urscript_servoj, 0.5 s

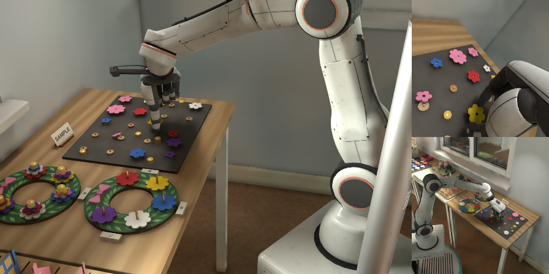R joints -16 13 104 -54 52 60, 668 87 46, 0 0 -100, 84 -54 0, 21, tips 21 36 177, 22 94 178, 9 62 99, -14 58 88, -30 56 80. Torso joints 271. Base. Camera -297 754 683, 64 -57 -52, -67 -74 -2
servoj([-0.2823, 0.2261, 1.8097, -0.9426, 0.9015, 1.0485])
rq_move(215)
set_thumb([0.021, 0.036, 0.177])
set_index([0.022, 0.094, 0.178])
set_middle([0.009, 0.062, 0.099])
set_ring([-0.014, 0.058, 0.088])
set_little([-0.030, 0.056, 0.080])
set_torso([0.271])
set_base([0.000, 0.000, 0.0000])

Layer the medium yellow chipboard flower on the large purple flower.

servoj([-0.4342, 0.0894, 1.9089, -0.9197, 0.9101, 0.9801])
rq_move(243)
set_thumb([0.022, 0.040, 0.176])
set_index([0.022, 0.090, 0.177])
set_little([-0.030, 0.056, 0.079])
set_base([0.000, 0.000, 0.0001])
